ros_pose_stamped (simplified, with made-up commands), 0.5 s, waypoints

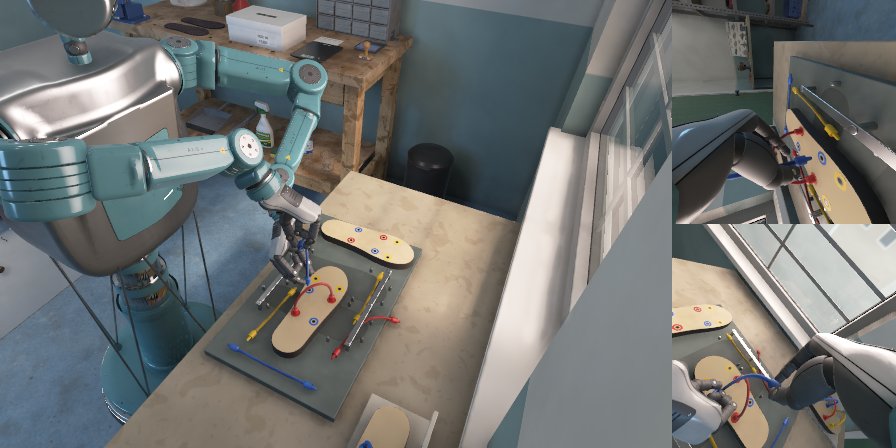R 522 23 239, 0 0 -100, 97 25 0, 2, tips 15 33 125, 17 56 126, 7 45 63. L 503 65 95, 72 -1 -70, 0 100 -2, 9, tips 15 -30 124, 15 -64 125, 7 -44 74. Base. Camera 841 -498 817, -32 68 -65, 89 45 3
right_pose: {position: {x: 0.5224, y: 0.0229, z: 0.2387}, orientation: {x: 0.610, y: 0.792, z: 0.001, w: 0.002}}
right_gripper: {position: 0.0025}
right_thumb: {thumb_x: 0.0152, thumb_y: 0.0330, thumb_z: 0.1248}
right_index: {index_x: 0.0169, index_y: 0.0555, index_z: 0.1258}
right_middle: {middle_x: 0.0066, middle_y: 0.0454, middle_z: 0.0628}
left_pose: {position: {x: 0.5031, y: 0.0647, z: 0.0953}, orientation: {x: -0.005, y: 0.921, z: -0.009, w: 0.390}}
left_gripper: {position: 0.0093}
left_thumb: {thumb_x: 0.0151, thumb_y: -0.0298, thumb_z: 0.1242}
left_index: {index_x: 0.0154, index_y: -0.0642, index_z: 0.1251}
left_middle: {middle_x: 0.0067, middle_y: -0.0441, middle_z: 0.0739}
base: {forward: 0.0000, left: 0.0000, turn_left: 0.000}

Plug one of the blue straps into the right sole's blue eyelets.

right_pose: {position: {x: 0.5224, y: 0.0227, z: 0.2394}, orientation: {x: 0.615, y: 0.789, z: 0.002, w: -0.001}}
right_gripper: {position: 0.0000}
right_thumb: {thumb_x: 0.0172, thumb_y: 0.0430, thumb_z: 0.1220}
right_index: {index_x: 0.0181, index_y: 0.0465, index_z: 0.1227}
right_middle: {middle_x: 0.0066, middle_y: 0.0454, middle_z: 0.0626}
left_pose: {position: {x: 0.5050, y: 0.0652, z: 0.0933}, orientation: {x: -0.006, y: 0.921, z: -0.009, w: 0.390}}
left_gripper: {position: 0.0028}
left_thumb: {thumb_x: 0.0151, thumb_y: -0.0338, thumb_z: 0.1242}
left_index: {index_x: 0.0154, index_y: -0.0602, index_z: 0.1251}
left_middle: {middle_x: 0.0066, middle_y: -0.0441, middle_z: 0.0740}
base: {forward: -0.0001, left: -0.0004, turn_left: 0.000}
